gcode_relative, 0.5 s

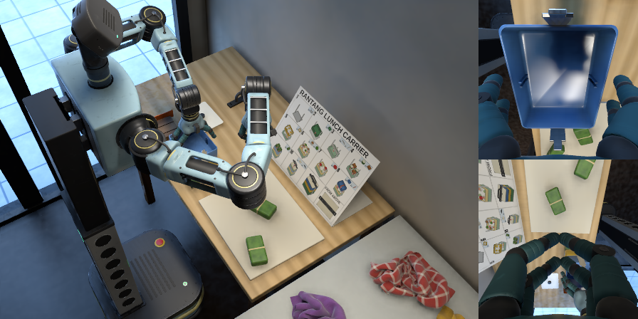R 407 -236 1148, 0 0 -100, -100 -1 0, 0, tips 19 -5 130, 19 8 130, -19 10 130, -19 -4 130. L 313 13 962, 0 0 -100, 100 0 0, 112, tips 19 75 125, 19 -76 125, -19 -75 125, -19 75 125. Base. Camera -182 -1055 2312, 34 53 -78, 84 -54 0

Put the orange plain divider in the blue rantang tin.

T1 G91 G1 X0.0 Y0.0 Z0.0 A0.0 B0.0 C0.0 S0.6
T2 G91 G1 X0.4 Y-0.4 Z25.9
T2 M100 (thumb) 0.0 -1.1 -0.1
